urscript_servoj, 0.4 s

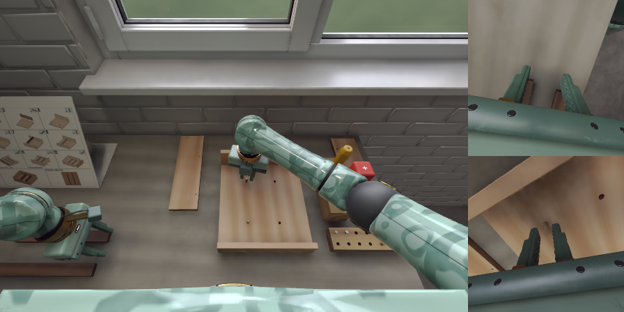R joints 46 7 -60 70 72 -108 -81, 465 -43 57, 0 0 -100, -25 -97 0, 20. L joints 62 82 -106 123 79 -51 -31, 256 334 86, 0 -23 -97, -100 0 0, 48. Torso joints 398. Base. Head 0 55. Camera 119 0 664, 57 0 -82, 0 -100 0
servoj([0.8019, 0.1155, -1.0482, 1.2186, 1.2642, -1.8808, -1.4071]) # right
rq_move(208) # right
servoj([1.0798, 1.4286, -1.8579, 2.1395, 1.3855, -0.8854, -0.5384]) # left
rq_move(145) # left
set_torso([0.398])
set_base([0.000, 0.000, 0.0000])
set_head([-0.0001, 0.9599])

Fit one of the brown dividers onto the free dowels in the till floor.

servoj([0.8045, 0.1159, -1.0467, 1.2224, 1.2724, -1.8916, -1.4015]) # right
servoj([0.9876, 1.5991, -1.8822, 2.0508, 1.2548, -0.8267, -0.6767]) # left
set_base([0.000, 0.000, 0.0001])
set_head([-0.0017, 0.9604])
